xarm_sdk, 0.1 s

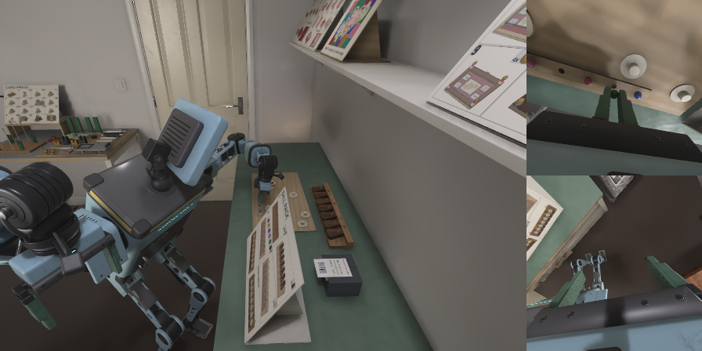R 376 -381 385, 0 0 -100, 0 -100 0, 110. L 293 411 50, -15 -9 -98, 58 -81 -1, 14. Base. Camera 794 -489 793, -41 76 -51, 88 47 0
right.set_servo_cartesian([375.6, -380.7, 385.1, 179.9, -0.1, 0.0])
right.set_gripper_position(850)
left.set_servo_cartesian([293.2, 411.2, 50.4, -179.2, 10.2, 35.8])
left.set_gripper_position(106)
base.move(0.0, 0.0, 0.0)

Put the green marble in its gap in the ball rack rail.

right.set_servo_cartesian([375.8, -380.8, 385.0, 179.9, -0.1, 0.0])
left.set_servo_cartesian([321.0, 415.5, 74.5, -179.0, 6.2, 33.3])
left.set_gripper_position(0)
base.move(-0.1, 0.0, 0.0)
